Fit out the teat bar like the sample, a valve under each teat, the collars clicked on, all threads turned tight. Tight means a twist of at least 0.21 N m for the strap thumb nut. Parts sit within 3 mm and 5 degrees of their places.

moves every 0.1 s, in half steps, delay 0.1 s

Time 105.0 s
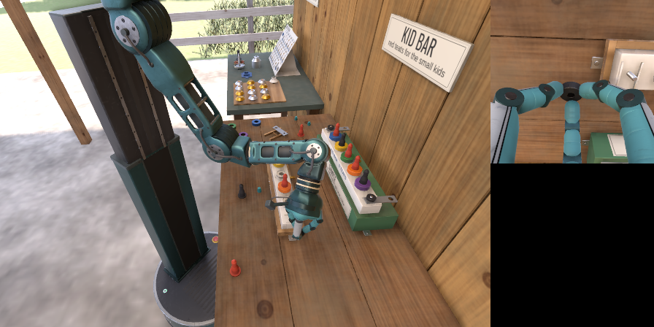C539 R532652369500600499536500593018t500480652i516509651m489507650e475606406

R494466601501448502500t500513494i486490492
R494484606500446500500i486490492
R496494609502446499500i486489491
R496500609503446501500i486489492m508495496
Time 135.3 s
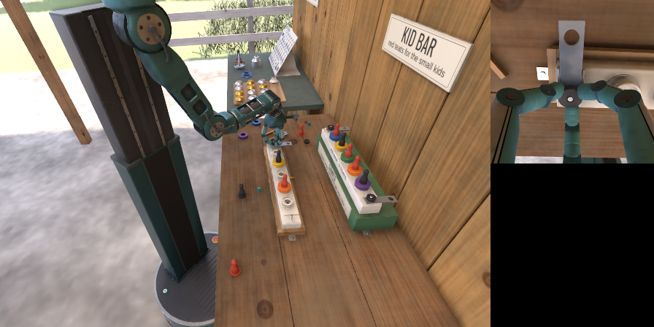C539 R525667492499600500447499415019t500481651i514508650m485509651e464609436

Ri462475461m540475460
Ri462475461m540475460
Ri462475461m540475460
Ri462475461m540475460
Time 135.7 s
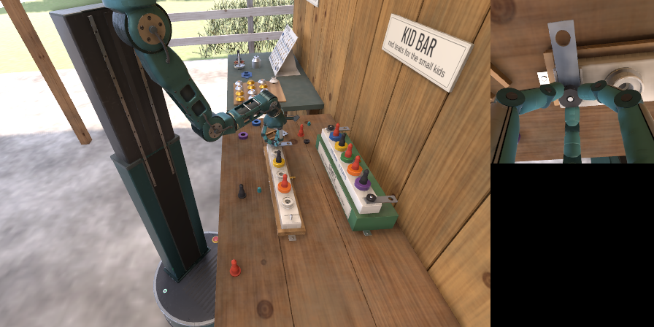C539 R525667492500600500445500416019t500481651i514508650m485509651e464609436

R499496503i462475461m540475460
R499494503i462475462m540475460
Ri462475462m540475460
R501494502i462475462m540475460
Ri462475462m540475460
Ri462474462m540475460
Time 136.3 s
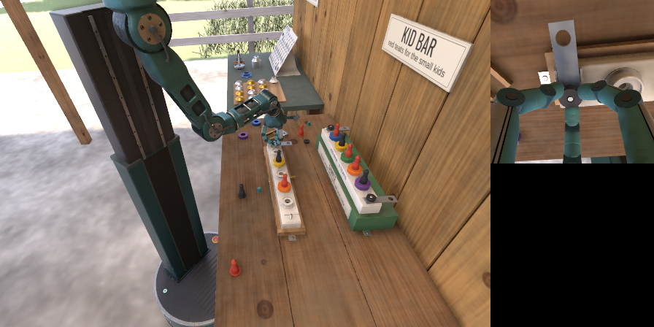C539 R525667492500600500445500416019t500481651i514508650m485509651e464609436

Rt500528483i472481478m529481477
R500494500500504500500t500507497i493495496m508495496
Rt500499500i501500500m500500501
R498496501500498500500t500499500m499500500
R498496501500484500500t500499499i501500499m499500499
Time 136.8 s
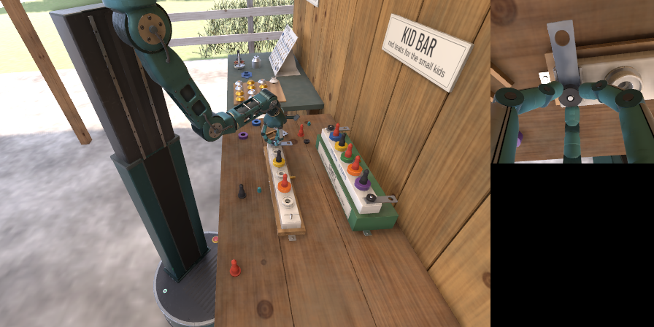C539 R525666493500600500445500417024t500478652i516509652m483510652e464609436

R500496500500456500500t500498499i501500499m499501499
R499500498500426500500t500496499i502501499m497502499
R499500498498404501500t500497500
R500500500498394501500t500499501m498501500
